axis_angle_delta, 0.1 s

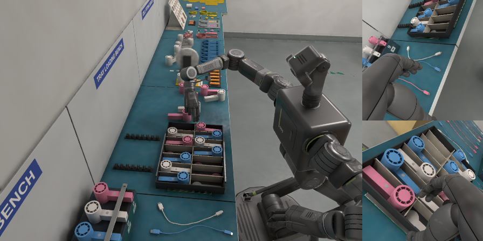R 455 -293 891, -3 -3 -100, -3 100 -3, 63, tips 15 7 125, 23 85 126, 6 86 125, -10 41 65, -22 39 59. L 276 440 1030, 0 0 -100, -62 78 0, 96, tips 15 12 123, 21 -106 124, 4 -106 125, -13 -107 122, -28 -104 102. Base. Camera 633 759 1736, -8 -77 -64, -100 10 0

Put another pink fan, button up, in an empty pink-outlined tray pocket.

right position: 0.3 -6.7 0.0; rotation: -0.03 -0.05 -1.00 19.5; gripper: 6.3; thumb: 0.0 0.1 0.0; index: 0.0 0.0 0.0; middle: 0.0 0.0 0.0; ring: 0.0 -0.1 0.1; little: 0.0 0.0 0.0
left position: 0.0 0.0 0.0
base: 0.0 0.0 0.0
